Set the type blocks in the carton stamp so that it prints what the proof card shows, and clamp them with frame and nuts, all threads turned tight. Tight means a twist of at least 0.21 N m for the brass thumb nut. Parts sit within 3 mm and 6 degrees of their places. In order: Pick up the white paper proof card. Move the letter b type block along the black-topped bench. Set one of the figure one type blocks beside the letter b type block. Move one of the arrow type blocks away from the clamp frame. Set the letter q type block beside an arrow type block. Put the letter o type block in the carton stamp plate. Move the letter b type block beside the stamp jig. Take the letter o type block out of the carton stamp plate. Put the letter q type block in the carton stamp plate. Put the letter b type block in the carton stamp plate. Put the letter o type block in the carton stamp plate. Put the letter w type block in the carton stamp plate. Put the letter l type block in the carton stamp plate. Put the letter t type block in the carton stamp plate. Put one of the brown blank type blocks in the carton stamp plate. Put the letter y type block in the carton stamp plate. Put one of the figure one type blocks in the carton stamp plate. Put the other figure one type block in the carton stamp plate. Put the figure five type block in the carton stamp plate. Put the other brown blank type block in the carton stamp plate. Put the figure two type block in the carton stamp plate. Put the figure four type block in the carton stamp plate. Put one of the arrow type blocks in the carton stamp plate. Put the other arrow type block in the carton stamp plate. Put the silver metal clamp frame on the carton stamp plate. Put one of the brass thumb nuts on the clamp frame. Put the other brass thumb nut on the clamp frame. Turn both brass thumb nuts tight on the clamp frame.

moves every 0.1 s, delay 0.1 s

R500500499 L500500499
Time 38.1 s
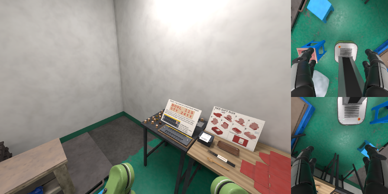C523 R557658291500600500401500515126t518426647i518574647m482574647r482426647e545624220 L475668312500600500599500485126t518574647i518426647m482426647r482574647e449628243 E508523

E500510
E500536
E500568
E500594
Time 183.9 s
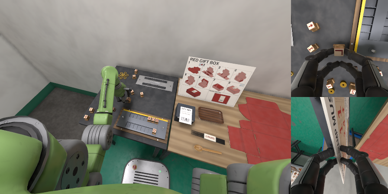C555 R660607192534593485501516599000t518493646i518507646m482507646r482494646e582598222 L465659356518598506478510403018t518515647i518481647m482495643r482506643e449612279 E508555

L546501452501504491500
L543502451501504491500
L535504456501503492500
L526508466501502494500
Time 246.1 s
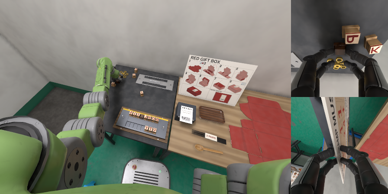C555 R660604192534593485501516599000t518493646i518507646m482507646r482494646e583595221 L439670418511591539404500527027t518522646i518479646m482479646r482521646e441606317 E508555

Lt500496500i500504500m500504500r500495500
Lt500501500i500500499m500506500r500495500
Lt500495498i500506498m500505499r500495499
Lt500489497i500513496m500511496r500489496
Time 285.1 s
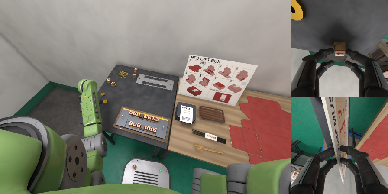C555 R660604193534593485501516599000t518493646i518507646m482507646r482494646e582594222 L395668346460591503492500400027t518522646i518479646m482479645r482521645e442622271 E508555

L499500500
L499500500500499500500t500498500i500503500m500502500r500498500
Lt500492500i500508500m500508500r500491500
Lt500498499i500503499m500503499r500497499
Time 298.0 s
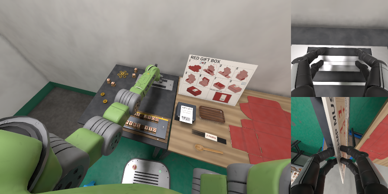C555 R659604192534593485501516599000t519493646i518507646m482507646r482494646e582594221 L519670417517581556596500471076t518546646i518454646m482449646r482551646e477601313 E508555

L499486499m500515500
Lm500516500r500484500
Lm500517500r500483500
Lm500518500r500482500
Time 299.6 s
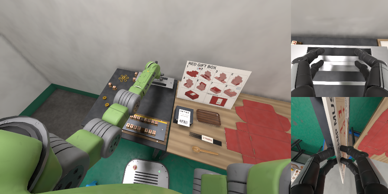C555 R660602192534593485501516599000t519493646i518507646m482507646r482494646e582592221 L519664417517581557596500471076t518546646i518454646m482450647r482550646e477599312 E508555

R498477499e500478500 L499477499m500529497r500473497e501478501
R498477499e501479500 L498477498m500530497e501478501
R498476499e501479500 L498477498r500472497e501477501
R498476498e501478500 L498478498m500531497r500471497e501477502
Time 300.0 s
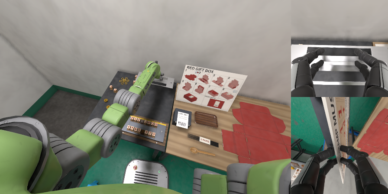C555 R659602192534593485501516599000t519493646i518507646m482507646r482494646e582593221 L519664417517581557596500471076t518546646i518454646m482450647r482550646e477600312 E508555

R498479498e500480500 L499479499m500532496e501478502
R498486499e499485501 L498486499r500470496e501481502
R498492500e499493501 L498493499m500533496r500469496
Lm500534495r500468496
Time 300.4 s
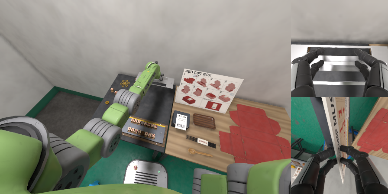C555 R660603192534593485501516599000t519493646i518507646m482507646r482494646e582594221 L519665417517581557596500471076t518546646i518454646m482450647r482550646e477599313 E508555

R497498499
Lm500535494r500467495
R498497498 L499497498m500536494r500466495
hold
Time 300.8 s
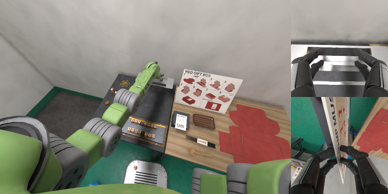C555 R659603192534593485501516599000t519493646i518507646m482507646r482494646e581594221 L519665417517581557596500471076t518546646i518454646m482450646r482550646e477599312 E508555

Lm500537494r500465495
Lr500464494
L497499496500503500500m500538493
L495501486499512500500m500539493r500463494
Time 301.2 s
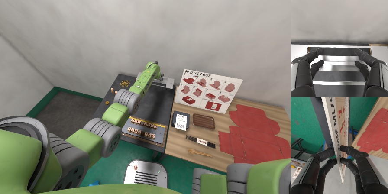C555 R659603192534593485501516599000t519493646i518507646m482507646r482494646e582593221 L519665417517581557596500471076t518546646i518454646m482450646r482550646e477599312 E508555

L493504475499521499500
L490506467500529499500m500540492r500462493
L489506462501535499500r500461493
L489506459500538499500m500541492
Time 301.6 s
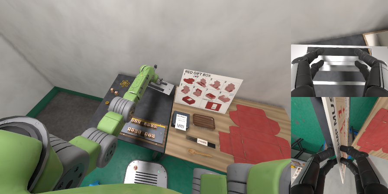C555 R659603192534593485501516599000t519493646i518507646m482507646r482494646e581593221 L517667407532581549584500445076t518546646i518454646m482450646r482550646e469607305 E508555

L490507459500538499500r500460492
L490508460500538499500
Re501498501 L489508459500538500500m500542492r500459492e488506500
Re500497501 L488507459499539500500e491503504
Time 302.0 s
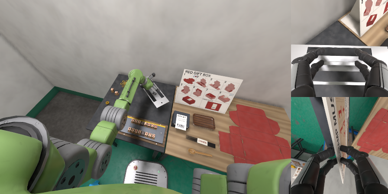C555 R660603192534593485501516599000t519493646i518507646m482507646r482494646e582593222 L514671390554581525541501409076t518546646i518454646m482450646r482550646e461612300 E508555

L488508458499539499500m500543492r500458492e494498508
L487507459499538499500
L486508458499538500500
L487508458500538500500r500457492
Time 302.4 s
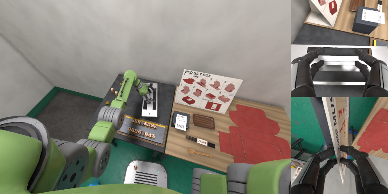C555 R660603192534593485501516599000t519493646i518507646m482507646r482494646e582593221 L509676368558581488478501402076t518546646i518454646m482450646r482550646e458613301 E508555

L488508458500538500500
L487508458499539500500
L486507459499539501500
Rt499525484i501465477m501465477 L486507460499538501500
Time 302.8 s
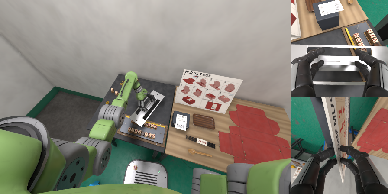C555 R660603192534593485501516599000t519493646i518507646m482507646r482494646e582593221 L503680350542581459429502430076t518546646i518454646m482450646r482550646e460612302 E508555

L486508459500538500500
L486508459500539500500
L486509459500538501500
L486510459500537501500
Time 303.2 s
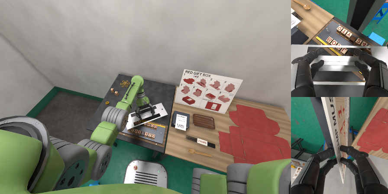C555 R660603192534593485501516599000t518493646i518507646m482507646r482494646e581593221 L497684332513582444402502480076t518546646i518454646m482450646r482550646e465613295 E508555

L487511461499534501500
L489510468499527501500
L491508476499518501500
L495504488500509500500
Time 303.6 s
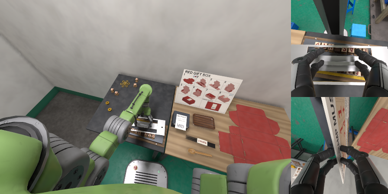C555 R660604192534593485501516599000t518493646i518507646m482507646r482494646e581593222 L491688319488582443402501522076t518546646i518454646m482450646r482550646e466617287 E508555

L498501496500503500500
L498499500
hold
hold
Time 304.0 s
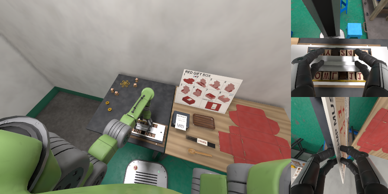C555 R660603193534593485501516599000t518493646i518507646m482507646r482494646e581593222 L490689316483581444405501530076t518546646i518454646m482450646r482550646e466618285 E508555

hold
L499499499
hold
hold
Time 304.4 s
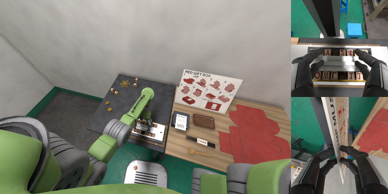C555 R660603192534593485501516599000t518493646i518507646m482507646r482494646e581593222 L490689316483581444404501530076t518546646i518454646m482450646r482550646e466618285 E508555

hold
hold
hold
hold
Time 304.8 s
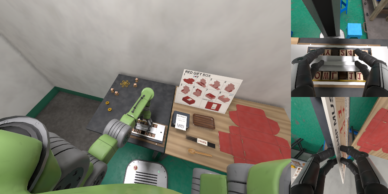C555 R660603193534593485501516599000t518493646i518507646m482507646r482494646e581593222 L490689316483581444404501530076t518546646i518454646m482450646r482550646e466618285 E508555

hold
L500502500
L500505500
L500504500501500500500
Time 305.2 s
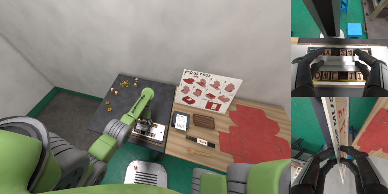C555 R660603193534593485501516599000t518493646i518507646m482507646r482494646e581593222 L491690316483581444404501530076t518546646i518454646m482450646r482550646e467619285 E508555

L499503499
L499502499
L499501499
L499501499
